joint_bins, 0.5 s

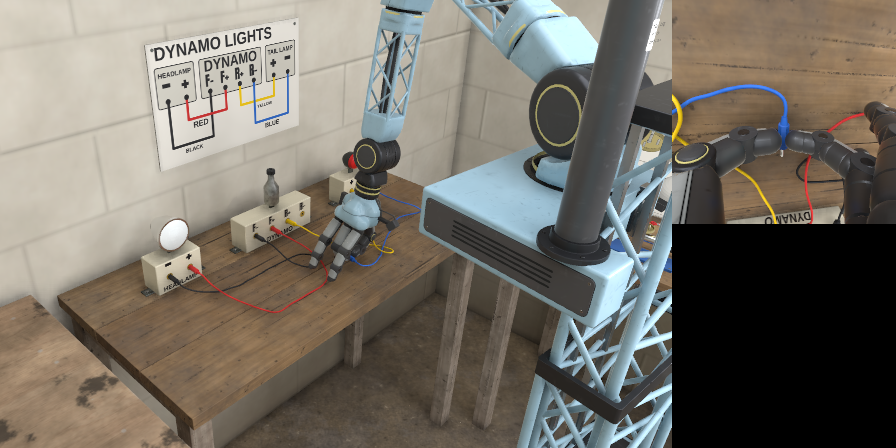R joints 14 61 11 122 -18 -6 -90, 569 18 873, 9 18 -98, -17 97 16, 3, tips 0 -15 157, 30 94 176, 0 11 160, -30 95 176. Torso joints 754. Base. Camera -369 865 1692, 66 -56 -50, -64 -77 3

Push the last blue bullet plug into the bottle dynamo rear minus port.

113 133 117 128 125 119 139 0 128 128 128 128 128 128 128 128 128 128 128 128 127 128 128 128
